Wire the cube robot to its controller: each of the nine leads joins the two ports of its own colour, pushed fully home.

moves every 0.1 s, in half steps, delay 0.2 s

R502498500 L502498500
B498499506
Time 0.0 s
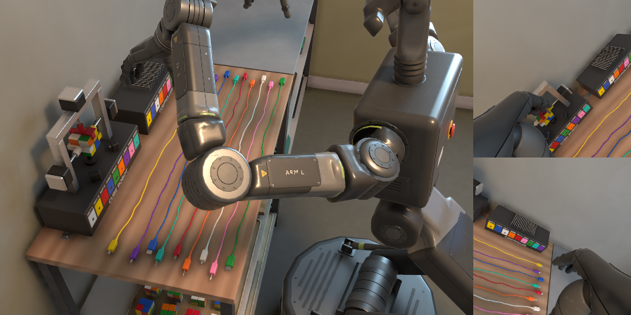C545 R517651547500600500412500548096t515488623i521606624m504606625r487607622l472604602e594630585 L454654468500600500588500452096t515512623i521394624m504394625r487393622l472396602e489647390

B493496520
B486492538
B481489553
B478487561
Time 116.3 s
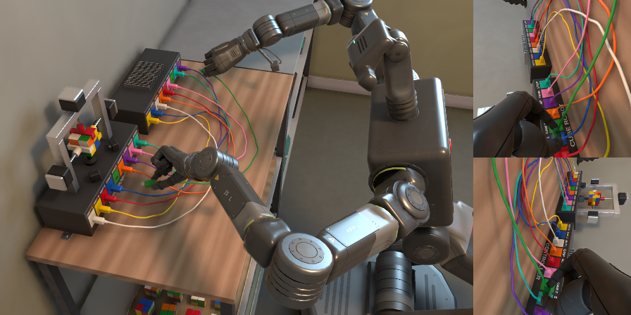C545 R473714565436565542444499417005t516533624i515560625m507545565r490542558l478541553e588678600 L446714452424565492511501401004t515466624i516439626m507455564r490457557l478458552e523673362

R454526508500462502500t501511497i502489497 L455524519502536504500e469560518
R470524504500466502500 L469522508502532502500e475574508
R482518503500472502500 L482520503500528502500
R490506501500482502500t501508498i501491497 L492508501500518502500t501490497i502512496
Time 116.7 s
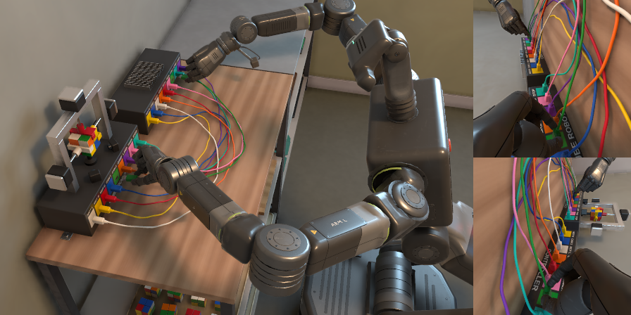C545 R460719565428565524467498406004t516533624i516560625m507545563r490543556l478542551e576683597 L434720459424565511487502401004t515466624i516439626m507455563r490457556l478458551e516676370

R496502502t500504499i500495498 L496502500t501493498i501508498
Rm500500502r500499501l501499501 Lt501495499i501506499m500501501r500500501l501500501
Rm500500503r500499502l501499502 Lm500501502r500501502l501501502
Li501507498m500501503
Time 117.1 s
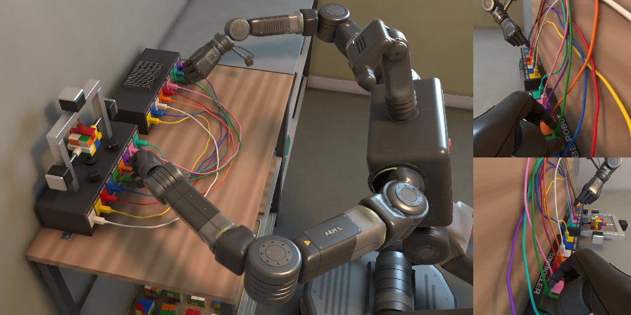C545 R457721566425564516477498403005t516533624i515561625m507545563r490543556l478542551e573689596 L432722459426564519477502403004t515466624i516439626m507455563r490457556l478458551e513685370

Rr500500502 Lr500501502l500501502
hold
hold
hold
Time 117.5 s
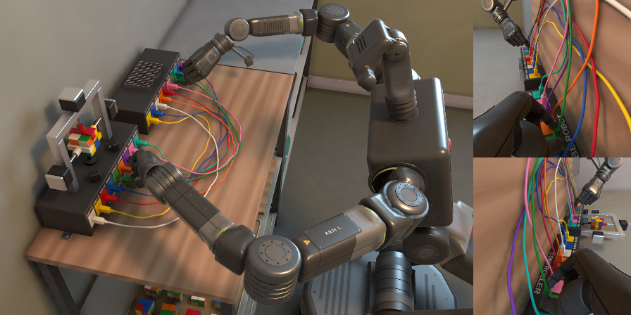C545 R457722566425564516477498403005t515533624i515561625m507545566r490542559l479541553e573689596 L432722459426564519477502403004t515467625i516439626m507456566r490458558l478460553e513685371

R502496496
hold
Rm500499501l500500501 L504496500
hold
hold
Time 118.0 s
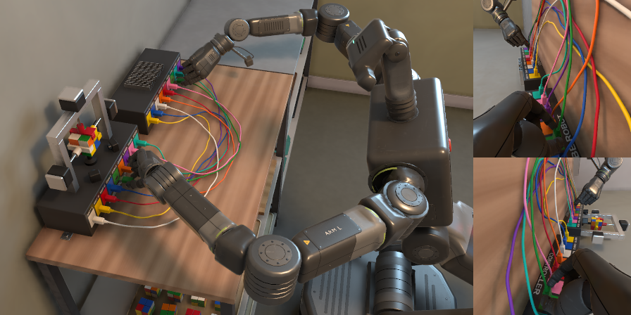C545 R457721565425564516477498403005t515533624i515561625m507545566r490542559l479541553e573689596 L432722459426564519477502403004t515467625i516439626m507456566r490458559l478460553e513685371

hold
R496498502502496498500 L496498498498502500500
R492498505504492494500 L492498499496504500500
R490498505504492496500 L490500501496504500500
R492496503502496498500 L492498503
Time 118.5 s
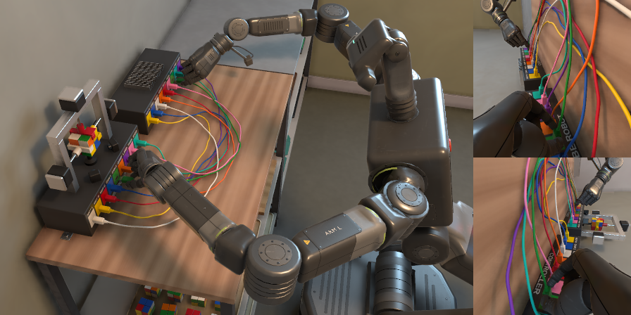C545 R456721566425565516479499402005t515533624i515561625m507544567r490542559l478541554e572689596 L431721459426564519477501403004t515467625i516439626m507456566r490458559l478460553e513685371

R494496502 L494496502
R496496500 L496496502
Rt500505499i501494499 Lt499493498i501506498m500500501
R498500500t500507498i501493498l500500499 Lt499492498i501507498
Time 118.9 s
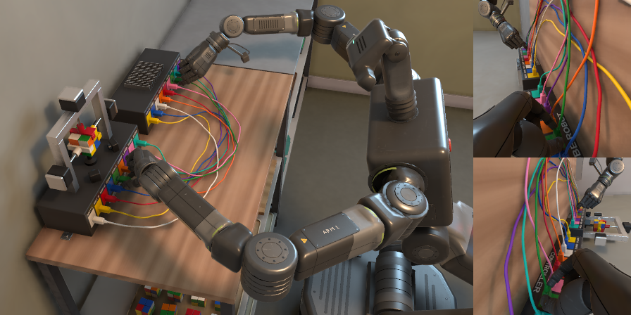C545 R455721566426566514481501402005t516533624i516561625m507544567r490542559l478541554e569689594 L429722460426565519475500403004t516467625i516439626m507456566r490458559l478460553e512686373

Rt499508498i501492498m500501499r500500499 Lt499491498i501508498m499500500
Rt499509497i501491497m500501498r500501498l500501498 Lt499490497i501509497m500499498r500499499l500499499
Rt500510497i502490497 Lt499490497i501511497r500499498l500499498
Rt501519493i503481493r500500499l501500499 Lt500481493i503520493l501499499
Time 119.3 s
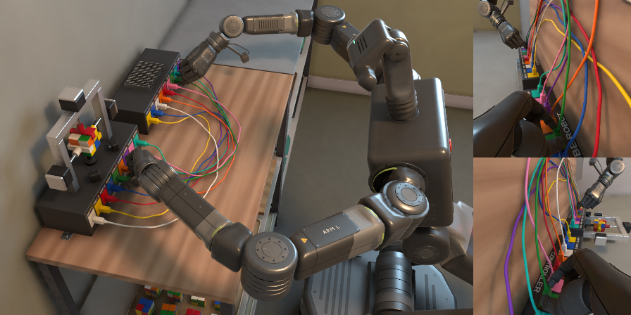C545 R455722566426566514481501402005t516533624i516560625m507544566r490542559l478541553e569690594 L429722460426565519475500403003t516466625i516439626m506456566r490458559l478460553e512686373

Rt503530487i506471486 L500498498498502500500t502470486i506531485
R498496500500500500500t503534484i507467482m500500499r500500499 Lt503465483i507535482
Ri507467482l500500499 Li507535481m500500499l500500499
R498496502m500500499 L498498500i507536481r500500499
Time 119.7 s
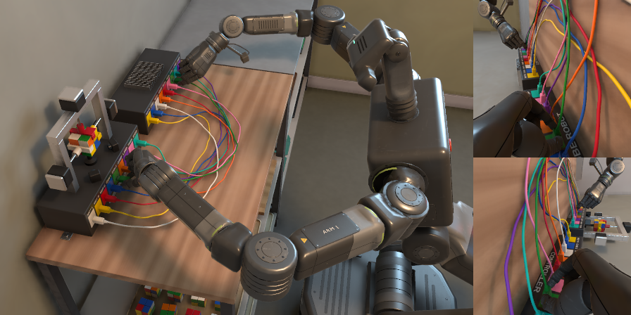C545 R454722566426566514481501402003t516534624i516560625m507545565r490542557l479541552e569690594 L429722460426565519474499403002t515465624i515439626m507455565r490457557l479458552e511686373

R496496502l500501499 L496498500
R494498504m499500499 L492498499m500500499
R490500507 L488500497
R490500507 L488502497500500502500
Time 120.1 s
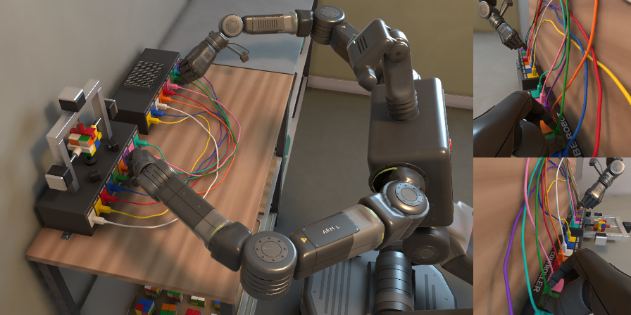C545 R454721566427566514482501402003t516534624i516559625m507545564r490543556l478542551e568690594 L429722460426565519474499403002t515465624i516440626m507455564r490457556l478459551e511686373

hold
hold
hold
R490502505506500500500t503534483i507466481r500501499 L488500499494500502500t503466482i507537480r499499499
